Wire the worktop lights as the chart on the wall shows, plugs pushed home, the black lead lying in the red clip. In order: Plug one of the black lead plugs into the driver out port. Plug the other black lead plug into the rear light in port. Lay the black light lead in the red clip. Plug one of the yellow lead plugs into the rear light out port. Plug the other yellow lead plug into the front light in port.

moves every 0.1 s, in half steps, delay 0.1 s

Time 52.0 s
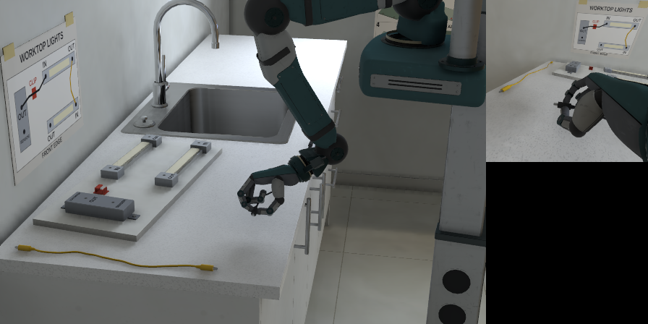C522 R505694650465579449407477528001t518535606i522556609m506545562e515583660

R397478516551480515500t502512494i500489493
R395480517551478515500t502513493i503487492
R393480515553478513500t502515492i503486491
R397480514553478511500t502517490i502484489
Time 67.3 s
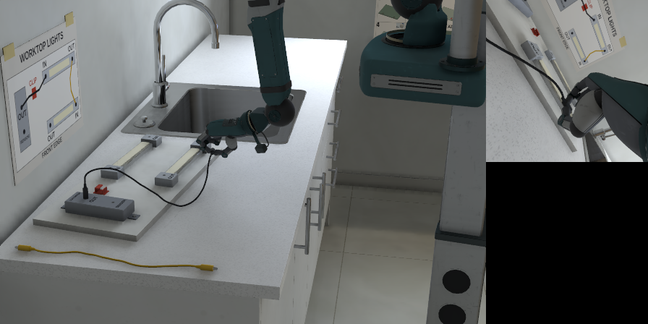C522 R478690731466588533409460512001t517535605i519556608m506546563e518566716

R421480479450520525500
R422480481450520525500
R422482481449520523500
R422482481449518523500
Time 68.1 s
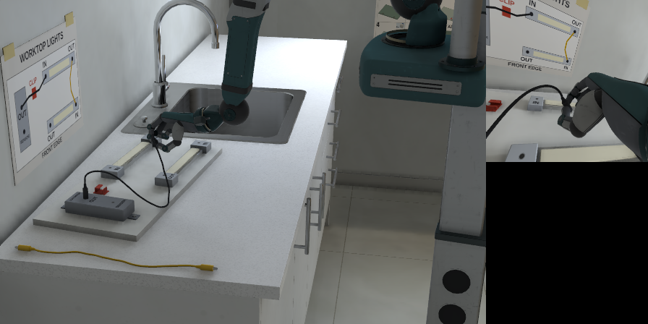C522 R442682721438576481436464568000t517535605i519556608m506546563e515569708

R420496482451514519500
R422508481456512516500
R426522485464508513500
R441534488473506509500
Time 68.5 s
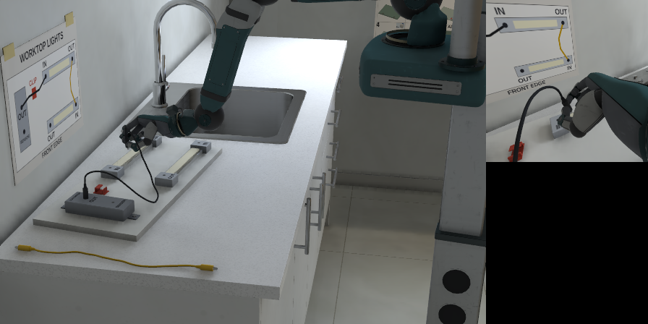C522 R424680716425556464448484584000t517535605i519556608m506546563e513577704

R466542494485504507500
R486534500
R496518503500500500500
Rt502515492i503485489
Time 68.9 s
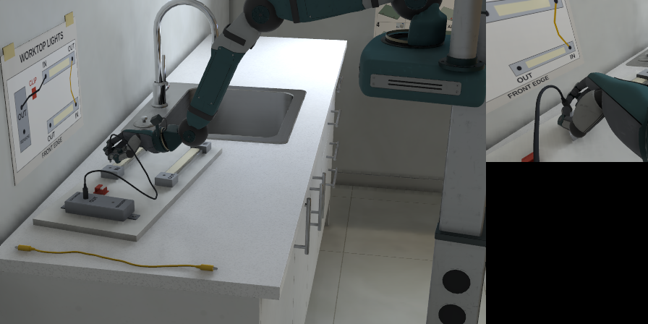C522 R415688714422547459451494587000t517535605i519556608m506546563e514591702

Rt501510495i502488492m500500499
Rt501506498i501492495
hold
hold
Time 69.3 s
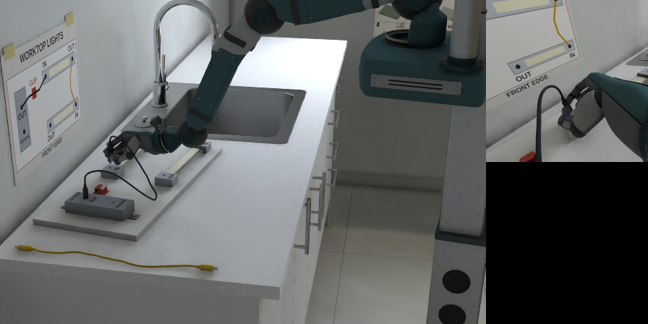C522 R415688714422547460451494587001t516535605i519556608m506546562e514592702

Rt501507497
hold
hold
hold
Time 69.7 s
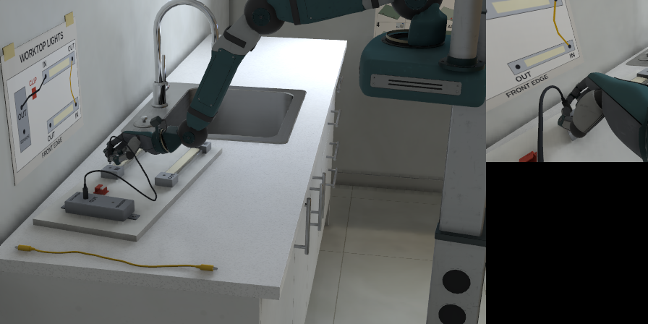C522 R415688714422547460451493587001t516535606i519556608m506546562e514592702

hold
R500502500491502495500
R498504500484506491500
R498510500488504492500
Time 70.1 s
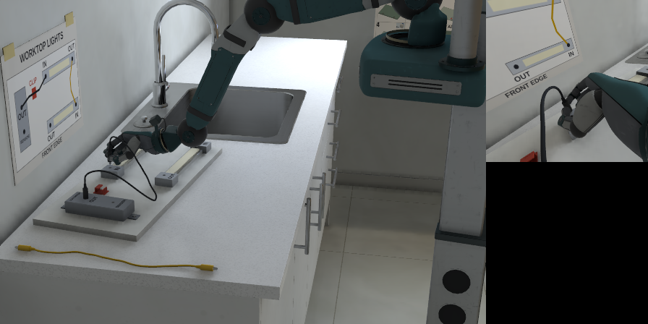C522 R415688714422547459452498588001t516535606i519556608m506546562e514591702

R500516500495502495500
R502518500
R500514500
R500510502i502490494m500499501
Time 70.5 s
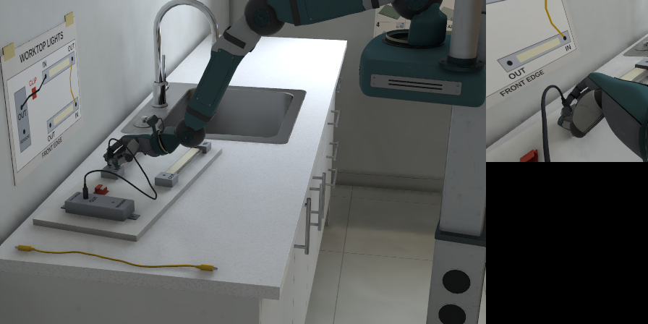C522 R414691714423548458453503588001t516535606i519556608m506546562e514592701

Rt501510496i503489493
R502508500t501511495i503487492
Rt501513493i503486490
R502508500t501516492i504484489
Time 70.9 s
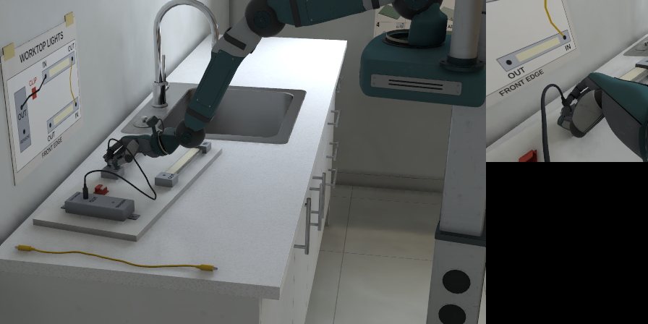C522 R414692714423548458453503588000t517535605i519556608m506545563e515593702

R502514500t501516491i504483488
R504520499
R504522499
R504526499
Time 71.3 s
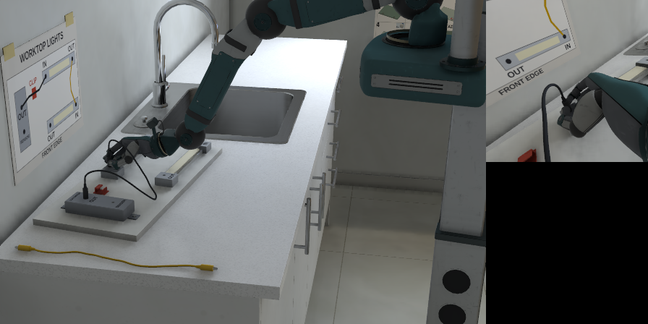C522 R414692714423548458453503588000t517535605i519556607m506545563e515595701

R506528499
R504528499
R504530499t502516492i503484490
R506534499
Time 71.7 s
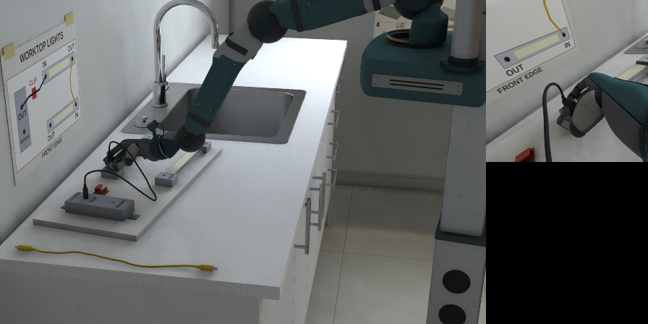C522 R414694714423547458453502588000t518535604i519556607m506545563e515597701

R504534499
R504530499
hold
hold
R504518499
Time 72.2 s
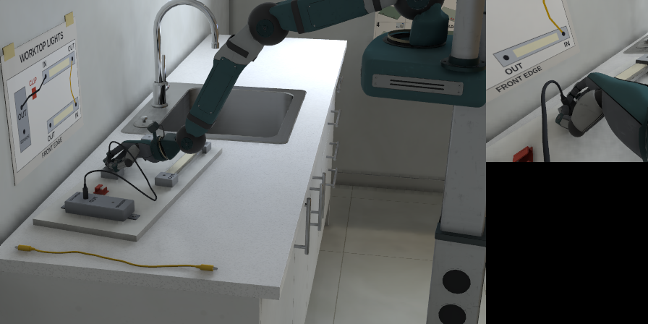C522 R414695714423548458453502588000t520535604i520556607m506545563e516598701

R504510497
R504500497
R504494497
R502498500
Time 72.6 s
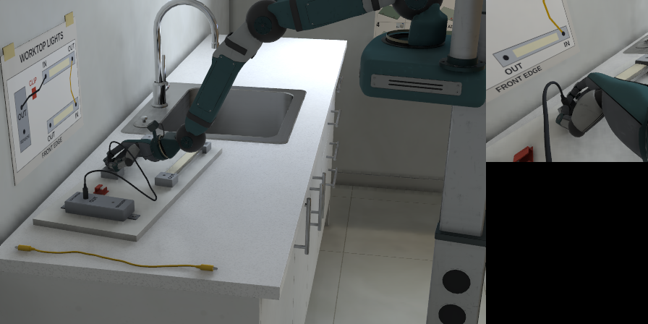C522 R415694714423549458453503588000t519535605i519556608m506545563e515595701

R502502500
hold
hold
Rt501509496i501491495
Rt499500500i500499500
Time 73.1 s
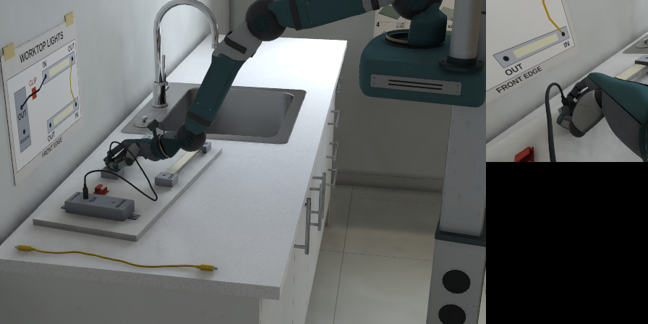C522 R415694714423548458453503588000t519535605i519556608m506545563e515595701

Rt500498500i500502500
Rt500495501i500504499
Rt499489500i499511499m500499503
Rt498487500i498515499m500499506
Rt498493500i498510500m500500506
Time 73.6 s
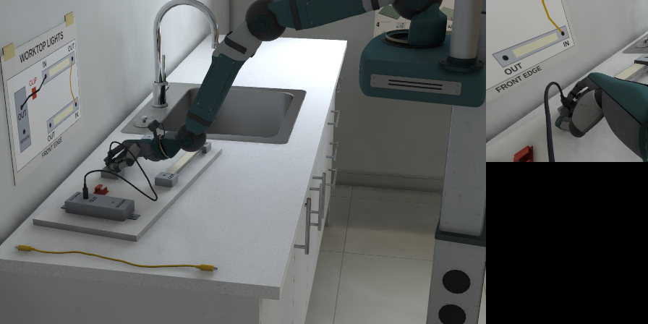C522 R415694714423548458453503588009t518529606i519562608m506544563e515596701

Rt499499501i499503500m500500506
Rm500500506
Rm500499505
Rm500500504
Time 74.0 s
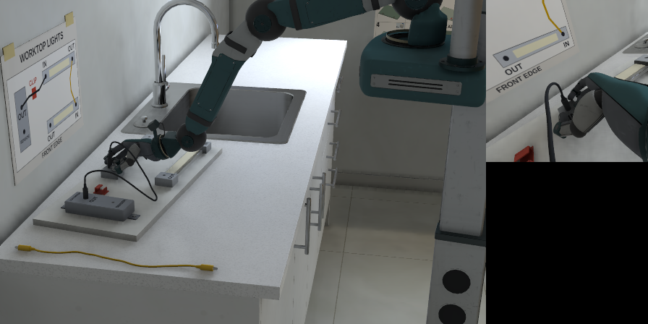C522 R415694714423548458453503588019t516523607i517571608m507543571e515595701

Rm499501504
R498504498m499501504
hold
Rm500501503
R509498505498502500500
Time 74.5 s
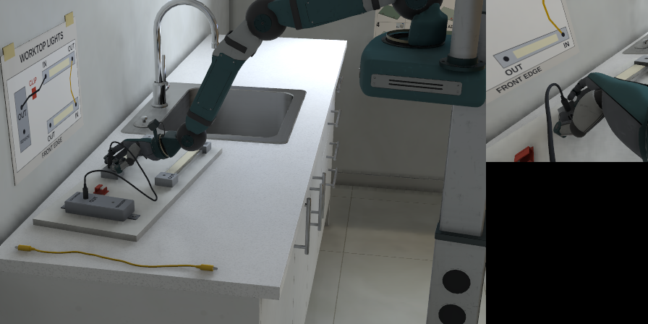C522 R415694714423548458453503588018t517524607i517571608m506543574e515595701

R527486514498504500500
R539464515504502497500
R542438509509498492500m500500498
R533420494517490483500
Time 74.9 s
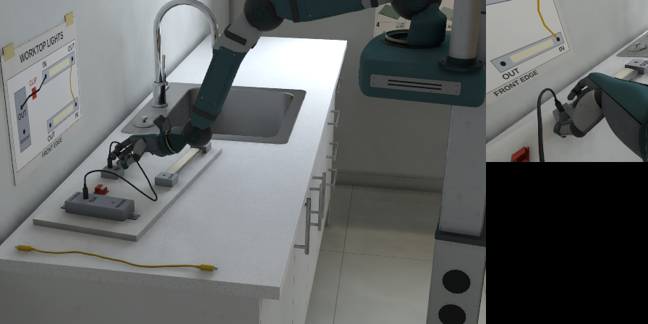C522 R421688717424550460455502589019t517524607i517571608m506544577e514582704

R520412474526482473500
R513416461531474468500
R512430455533468466500
R512448453534464465500
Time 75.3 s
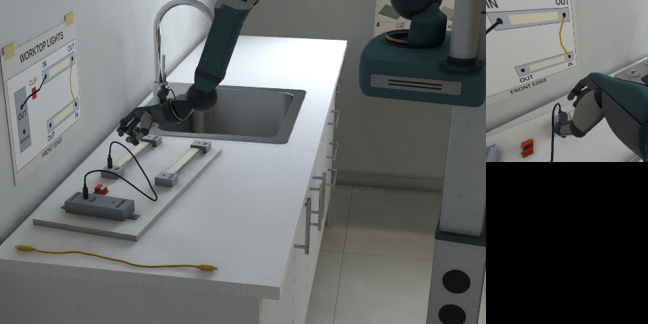C522 R426673713438568461445497583019t517524607i517571608m506544575e514562702

R510466455533462466500
R510480454531462466500
R510490455529460466500
R512494455527460469500
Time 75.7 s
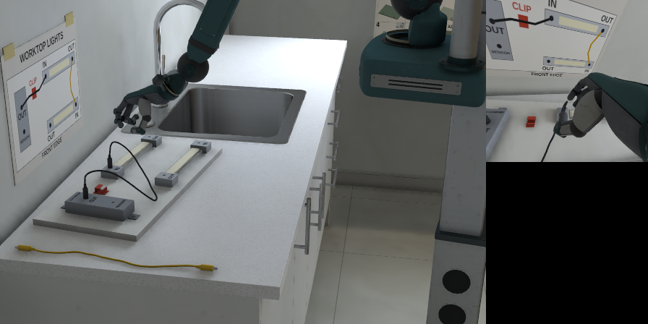C522 R430666704467589468423495564019t517524607i517571608m506544575e517548697

R512494455524460473500
R512494455522460476500
R514496455520460476500
R515496457517464479500
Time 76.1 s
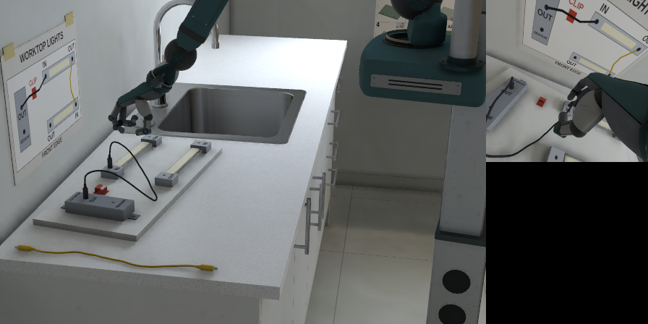C522 R434666696495598480408503538019t517524607i517571608m506544575e518544693

R513494459513470483500
R509494470508480488500
R503498485
hold
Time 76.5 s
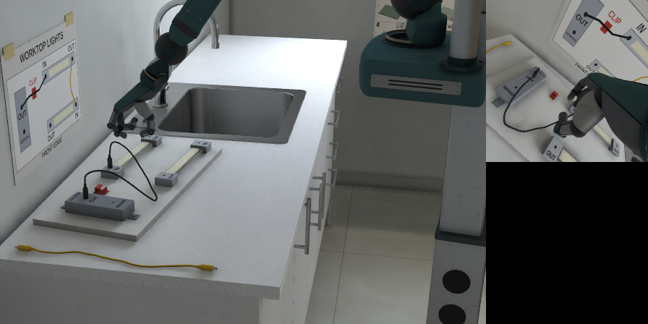C522 R438665688511599491402512517019t517524607i517571608m506544575e518543688

R502500500500500500500
hold
R500500500
Rt500499501i499501502
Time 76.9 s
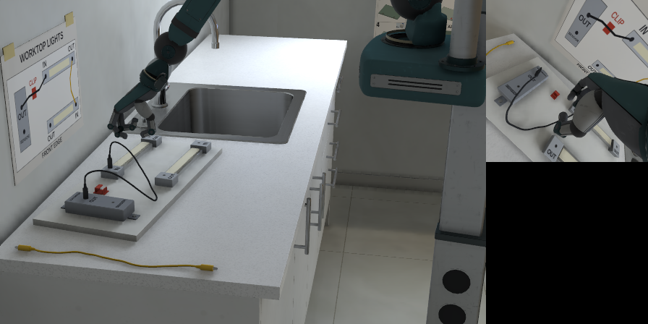C522 R438665688511599491402513516019t517524607i517571608m506544575e518542688

Rt501494508i498508510
Rt503482516i498521516
Rt499471515i499527513
Rt500472508i501521506
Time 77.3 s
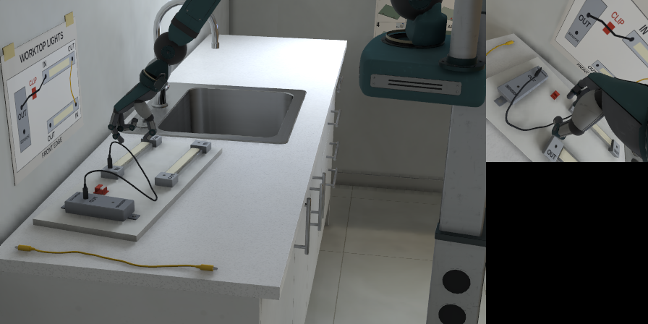C522 R438665688511599491402513517039t518512620i514587622m506544575e518543688

Rt498482501
Rt498493499i500506499
Rt498497499i500503499
hold
R501504494495506497500t500512501i500487501
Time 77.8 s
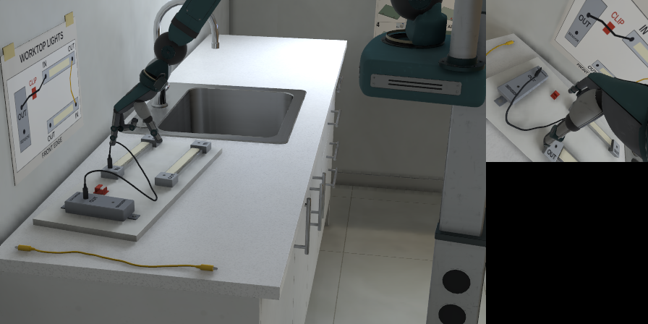C522 R438665688511599491402513517071t516488623i515604624m506544575e518543688

R503514483488518488500t500511501i500488501
R505524471482530479500t500514500i500487500
R505530460479540473500t500512500i500489500
R508536454479546471500t500513500i500488500
